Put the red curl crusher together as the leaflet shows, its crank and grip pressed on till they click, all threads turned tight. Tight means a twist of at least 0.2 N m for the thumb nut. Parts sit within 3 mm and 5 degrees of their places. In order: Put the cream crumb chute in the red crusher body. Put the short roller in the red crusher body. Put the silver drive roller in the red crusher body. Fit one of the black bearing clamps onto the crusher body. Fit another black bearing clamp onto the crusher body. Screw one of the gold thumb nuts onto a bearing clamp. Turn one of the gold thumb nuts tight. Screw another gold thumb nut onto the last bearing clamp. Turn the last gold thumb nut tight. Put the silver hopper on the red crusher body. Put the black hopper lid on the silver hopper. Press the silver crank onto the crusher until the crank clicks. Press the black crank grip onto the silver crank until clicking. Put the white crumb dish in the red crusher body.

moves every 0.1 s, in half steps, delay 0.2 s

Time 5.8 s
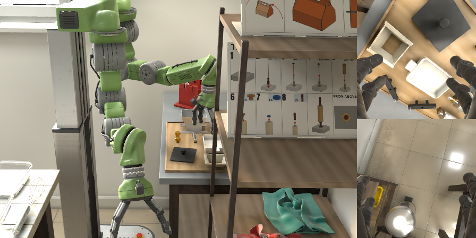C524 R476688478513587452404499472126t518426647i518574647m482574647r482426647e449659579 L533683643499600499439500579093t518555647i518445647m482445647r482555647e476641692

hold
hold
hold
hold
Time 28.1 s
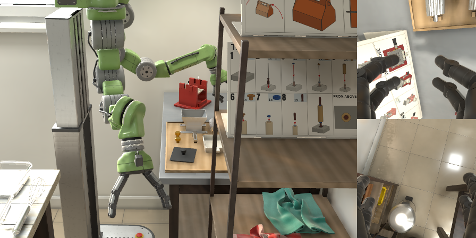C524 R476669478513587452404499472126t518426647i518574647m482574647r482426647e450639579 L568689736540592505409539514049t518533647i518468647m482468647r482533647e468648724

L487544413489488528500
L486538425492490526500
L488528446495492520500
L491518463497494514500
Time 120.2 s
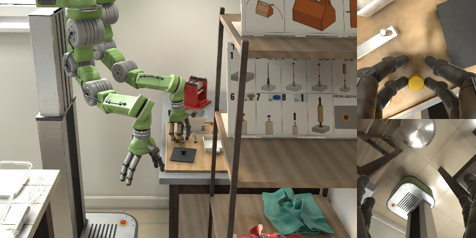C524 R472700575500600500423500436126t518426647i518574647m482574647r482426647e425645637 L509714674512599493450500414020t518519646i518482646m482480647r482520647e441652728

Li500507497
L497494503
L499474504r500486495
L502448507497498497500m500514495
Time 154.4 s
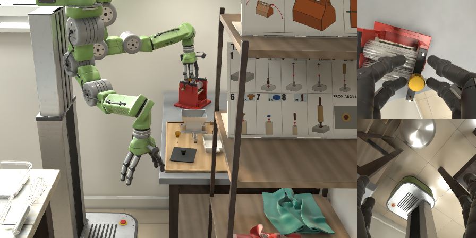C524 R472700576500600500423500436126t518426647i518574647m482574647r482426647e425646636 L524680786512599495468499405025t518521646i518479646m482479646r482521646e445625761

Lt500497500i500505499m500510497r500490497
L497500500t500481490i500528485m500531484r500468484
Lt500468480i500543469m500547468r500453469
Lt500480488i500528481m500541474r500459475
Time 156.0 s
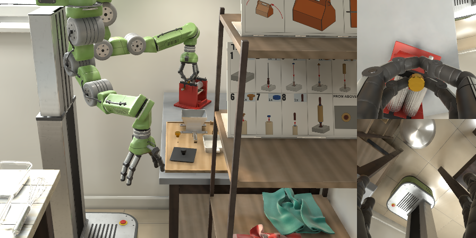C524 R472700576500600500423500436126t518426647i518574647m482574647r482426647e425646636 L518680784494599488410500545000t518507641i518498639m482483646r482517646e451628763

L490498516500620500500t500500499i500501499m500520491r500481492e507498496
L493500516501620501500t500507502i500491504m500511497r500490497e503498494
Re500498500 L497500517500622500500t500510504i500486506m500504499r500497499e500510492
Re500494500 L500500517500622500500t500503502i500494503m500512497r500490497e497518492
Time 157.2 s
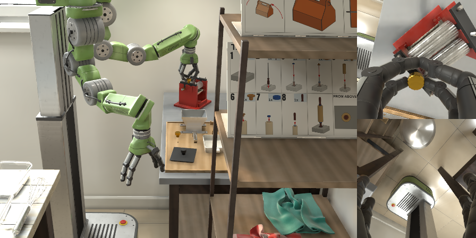C524 R472700575500600500423500436126t518426647i518574647m482574647r482426647e424645637 L520680791500599513600499509000t518508641i518498639m482482646r482517646e451643761

L503498511501534499500t500511504i500485506m500504499r500498499
Lt500504502i500494503m500510497r500492497
Lt500484493i500519489m500531485r500470485
Lt500469482i500539471m500546468r500454469
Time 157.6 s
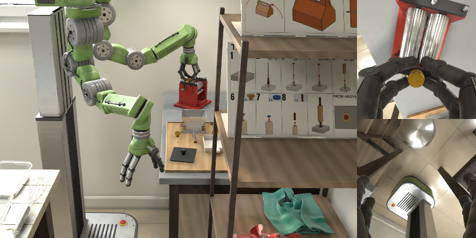C524 R471701575500600500423500436126t518426647i518574647m482574647r482426647e424645637 L521680791505599512593500464013t518517644i518488644m482482646r482518646e450645761

Lt500472482i500536471m500549463r500452464
Lt500480487i500526480m500546468r500455469
Lt500486491i500518488m500539476r500462477
L500498508t500493496i500511495m500531484r500469485
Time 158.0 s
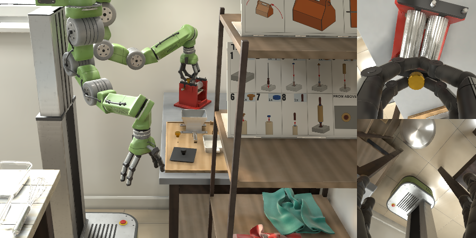C524 R472701575500600500423500436126t518426647i518574647m482574647r482426647e425645637 L521680791505599512593500463000t518507641i518498638m482483645r482517645e450646761

Lt500499499i500502499m500523490r500478490
Lt500506502i500493504m500514496r500487496
Lt500512504i500484506m500504499r500497499
Li500486506
Lt500493497i500508495m500522490r500479491
Lt500474487i500533479m500540476r500460477
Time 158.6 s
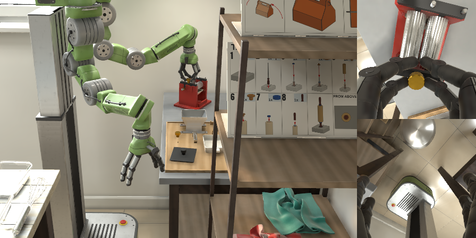C524 R472700575500600500423500436126t518426647i518574647m482574647r482426647e425645637 L522680791505599512593500463013t518517644i518488644m482482646r482519646e450645761

Lt500467480i500542467m500550463r500451464
Lt500479486i500528479m500548465r500453466
Lt500485491i500520487m500541474r500459475
Lt500491495i500512494m500534482r500466483
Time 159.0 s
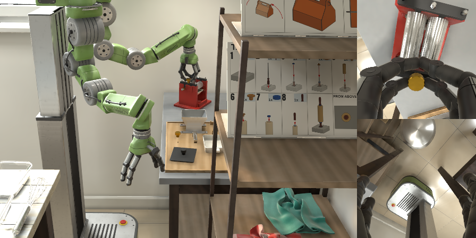C524 R472700575500600500423500436126t518426647i518574647m482574647r482426647e425645637 L522680791505599512593500464000t518508640i518498638m482483646r482518646e450646761

Lt500498499i500504499m500526489r500474489
Lt500504501i500495503m500517494r500484494
Lt500506501i500493503m500515494r500486494
Lt500512503i500485505m500505497r500494497
Lt500517504i500478506m500494500r500505500
Lt500515504i500479505m500491501r500508501
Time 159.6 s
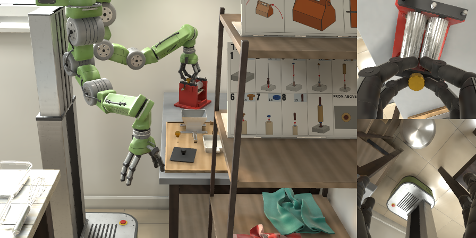C524 R472700575500600500423500436126t518426647i518574647m482574647r482426647e425645637 L522680791505599512593500464009t518516642i518490642m482482646r482519646e450645761

Lm500490501r500509501
Lt500502501i500495501m500494501r500505501
L494498500500474500500m500498500
L489498500500428500500t500499500i500501500
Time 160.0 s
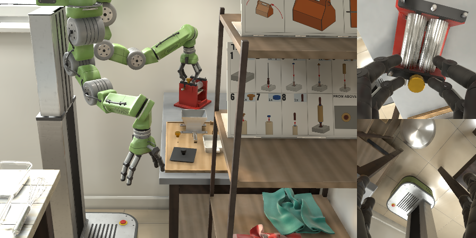C524 R472700576500600500423500436126t518426647i518574647m482574647r482426647e425645637 L522680792505599512593499464043t518530646i518470647m482473647r482527647e450645761

L484498499500394500500t500499500
L483500497500382500500t500499500i500501500
L483500495500378500500t500499500i500501500
L484498493500378500500i500501500
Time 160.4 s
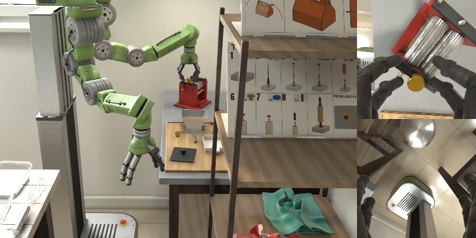C524 R472700576500600500423500436126t518426647i518574647m482574647r482426647e425645637 L519680792497599513596499527041t518529646i518471647m482473647r482527647e451640761

L487498493500404500500t500496500i500506500m500506500r500494500
L491498497500450500500t500490500i500512500m500511500r500489500
L496500499i500508500m500507500r500496500
Lt500490497i500515495m500515495r500485495
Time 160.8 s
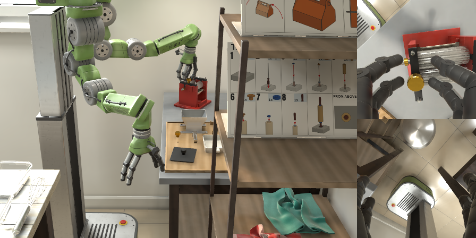C524 R472700576500600500423500436126t518426647i518574647m482574647r482426647e425645637 L517680790490599509561499580030t518524646i518477647m482478647r482522647e451633761

Lt500480491i500531484m500532484r500468484
L499498501t500471483i500542471m500545470r500455470
Lt500477486i500532477m500545469r500454469
Lt500486492i500519488m500539476r500461476
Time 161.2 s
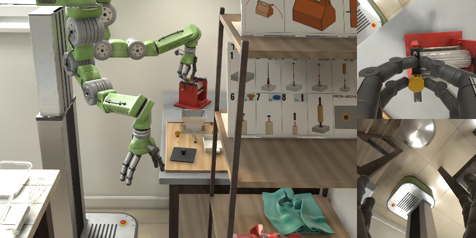C524 R472700576500600500423500436126t518426647i518574647m482574647r482426647e425645637 L517680790490599509560499580000t518508641i518499639m482482646r482517646e451633761

Lt500492495i500510494m500532483r500469483
Lt500499499i500502499m500523490r500477490
Lt500505501i500493503m500514495r500487495
Lt500512504i500484506m500504499r500497499
Lt500511504i500484506m500503499r500498499
Lt500495498i500506497m500520492r500480492
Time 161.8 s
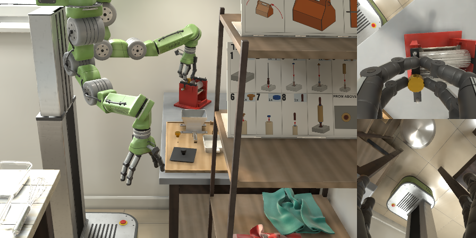C524 R472700576500600500423500436126t518426647i518574647m482574647r482426647e425645637 L517680790490599509560499580006t518515643i518492642m482481646r482518646e451633761

Lt500476488i500531481m500538478r500462478
Lt500468480i500541469m500549464r500452464
Lt500479486i500528479m500548465r500453465
Lt500485491i500519487m500542473r500459473
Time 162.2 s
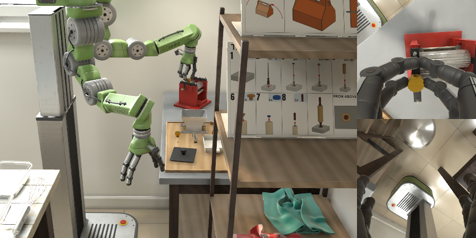C524 R472700576500600500423500436126t518426647i518574647m482574647r482426647e425645637 L517680790490599509560499580000t518508640i518499637m482482646r482516645e451633761

Lt500492495i500511494m500535481r500466481
Lt500498499i500503499m500527488r500474488
Lt500505501i500495503m500518493r500483493
Lt500511503i500486506m500508497r500493497
Lt500513504i500482507m500503499r500498499
Lt500496498i500505497m500522490r500478490
Lt500476488i500530480m500541475r500460476
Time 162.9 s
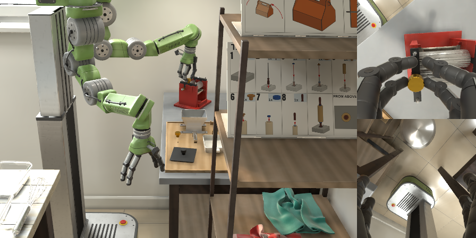C524 R472700576500600500423500436126t518426647i518574647m482574647r482426647e425645637 L517680790490599509560499580016t518519643i518487643m482481646r482518646e451633761

Lt500468482i500540470m500549465r500452465
Lt500480488i500526480
Lt500486492i500518488m500542473r500459473
Lt500493496i500511495m500535481r500466481
Lt500499499i500503499m500527487r500474487
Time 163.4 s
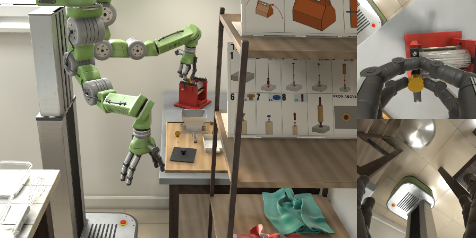C524 R472700576500600500423500436126t518426647i518574647m482574647r482426647e425645637 L517680790490599509560499580000t518509640i518498638m482482646r482517645e451633761

Lt500505502i500494503m500518493r500483493
Lt500511504i500486506m500509497r500492497
Lt500514505i500481508m500502500r500498500
Lt500496499i500505498m500522491r500479491
Lt500476488i500531481m500540476r500460476
Lt500468481i500541469m500549464r500452465
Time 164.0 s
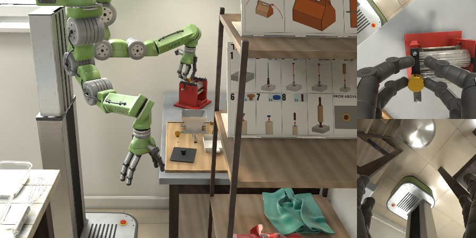C524 R472700576500600500423500436126t518426647i518574647m482574647r482426647e425645637 L517680790490599509560499580021t518521644i518484644m482481646r482518646e451633761

Lt500480487i500526480m500548465
Lt500486492i500518488m500542473r500459473
Lt500493496i500510494m500535480r500466480
Lt500499499i500502499m500527487r500474487
Lt500505502i500494504m500518493r500483493
Lt500511504i500485507m500509497r500492497
Lt500514505i500481508m500503499r500498500
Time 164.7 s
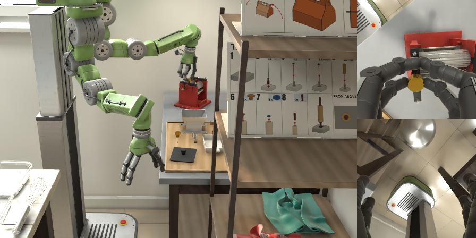C524 R472700576500600500423500436126t518426647i518574647m482574647r482426647e425645637 L517680790490599509560499580000t518510640i518498637m482482646r482517645e451633761

Lt500496499i500505498m500522491r500479491
Lt500476488i500531480m500540476r500460476
Lt500468481i500541468m500549464r500452464
Lt500480487i500526479m500548465r500453465
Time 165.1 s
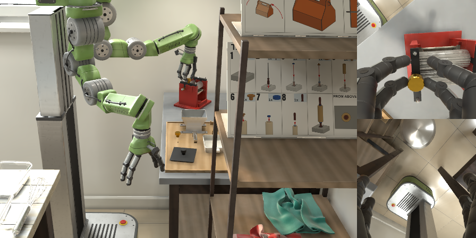C524 R472700576500600500423500436126t518426647i518574647m482574647r482426647e425645637 L517680790490599509560499580008t518515642i518491642m482482646r482517646e451633761

Lt500487492i500518489m500542473r500459473
Lt500493496i500510495m500535480r500466481
Lt500499500i500502500m500527488r500474488
L500498503500526500500t500505503i500494504m500518493r500483493
L504498507500572500500t500511504i500485506m500509497r500492497
L509498508500606500500t500514504i500481507m500502499r500498499
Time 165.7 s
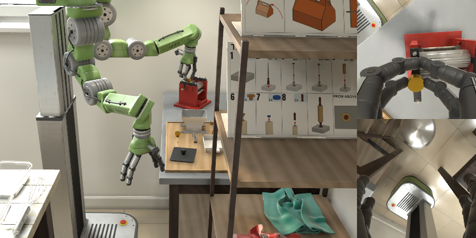C524 R472700576500600500423500436126t518426647i518574647m482574647r482426647e425645637 L517680790490599509562499579000t518510640i518498638m482482646r482517646e451633761

L513500507500618500500t500496498i500505497m500522490r500479490
L513500504500622500500t500476488i500530481m500540476r500460476
L513500501499622499500t500468481i500541469m500548465r500452465
L510498501501596499500t500480488i500526481m500548466r500453466
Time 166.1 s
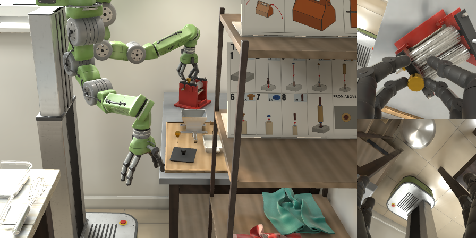C524 R472700576500600500423500436126t518426647i518574647m482574647r482426647e425645637 L520680792498599513598500518008t518515642i518491641m482482645r482517645e451641761

L504498507501550499500t500487493i500517489m500542474r500460474
Lt500493497i500510496m500534482r500467482
Lt500499500i500502500m500525489r500476489
Lt500505502i500494504m500517494r500485494
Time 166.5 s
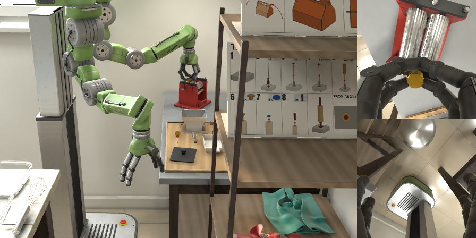C524 R471701575500600500423500436126t518426647i518574647m482574647r482426647e424645636 L521680790505599512593500464000t518509639i518499637m482484645r482515644e450645760

Lt500512504i500485506m500507498r500494498
Lt500514505i500481507m500501500r500500501
Lt500494498i500507496m500523490r500478490
Lt500474487i500532479m500541475r500460475
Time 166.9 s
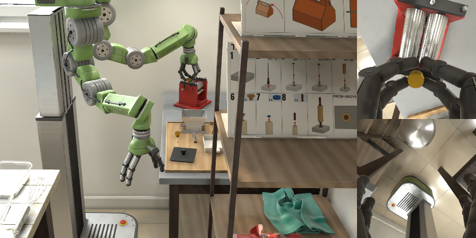C524 R471700575500600500423500436126t518426647i518574647m482574647r482426647e425645637 L521680790505599512593499463012t518518643i518489642m482482645r482516645e450644761

Lt500468481i500540470m500548465r500452464
Lt500481488i500525482r500453466
Lt500487492i500517489m500542473r500459473
Lt500493496i500510495m500535481r500466481
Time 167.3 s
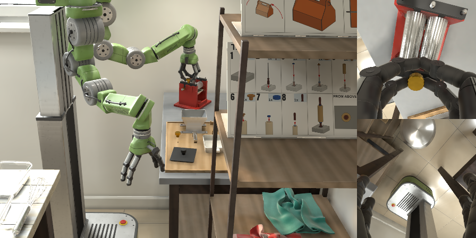C524 R472700576500600500423500436126t518426647i518574647m482574647r482426647e425645637 L522680791505599512593499463000t518508639i518499636m482483645r482517645e450645761

Lt500499499i500502500m500527488r500474487
Lt500506502i500493504m500518493r500482493
Lt500512504i500485507m500508497r500492497
Lt500511504i500485507m500507498r500494498
Lt500491496i500510494m500528487r500473487
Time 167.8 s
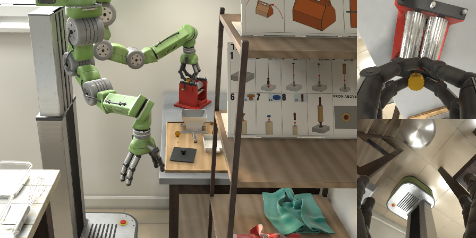C524 R472700575500600500423500436126t518426647i518574647m482574647r482426647e425645637 L522680791506599512593499463001t518513641i518495639m482482645r482518646e450645761

Lt500473485i500534476m500544471r500456471
Lt500471483i500537471m500548465r500452465
L499498504t500482490i500524483m500546467r500453467
Lt500486492i500518488m500543472r500457471
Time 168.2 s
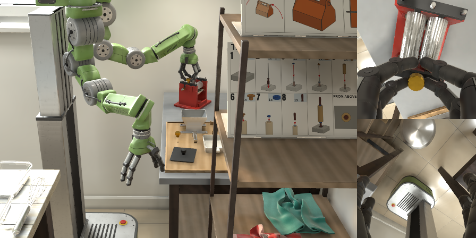C524 R472700575500600500423500436126t518426647i518574647m482574647r482426647e425645637 L522680791505599512593499463000t518508639i518499636m482483645r482517645e450645761

Lt500495497i500508496m500533482r500467482
Lt500511504i500487506m500511496r500490496
Lt500523507i500471510m500493501r500508501
Lt500522506i500470509m500490501r500510501
Lt500512503i500481504m500489501r500511501
